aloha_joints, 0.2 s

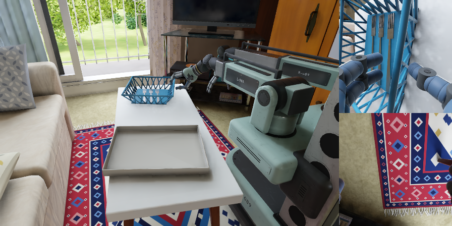R joints -19 89 233 -1 -89 -71, 669 31 415, 0 0 -100, 0 100 0, 126, tips 0 -75 146, 12 74 147, -12 74 147. L joints 4 87 52 -43 -58 79, 632 348 498, 46 62 -63, -15 -65 -75, 31, tips 0 24 146, 12 -24 147, -12 -24 147. Torso joints 162. Camera -463 733 991, 82 -26 -51, -31 -95 0
[0.072, 1.520, 0.052, -0.758, -1.007, 1.381, 0.25, 0.000, 0.024, 0.146, 0.012, -0.024, 0.147, -0.012, -0.024, 0.147, -0.324, 1.547, 0.233, -0.010, -1.550, -1.246, 1.00, 0.000, -0.075, 0.146, 0.012, 0.074, 0.147, -0.012, 0.074, 0.147, 0.162]

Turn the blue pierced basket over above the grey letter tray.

[0.069, 1.450, 0.055, -0.868, -0.950, 1.483, 0.17, 0.000, 0.020, 0.146, 0.012, -0.018, 0.147, -0.012, -0.018, 0.147, -0.324, 1.547, 0.233, -0.010, -1.550, -1.246, 1.00, 0.000, -0.075, 0.146, 0.012, 0.074, 0.147, -0.012, 0.074, 0.147, 0.162]
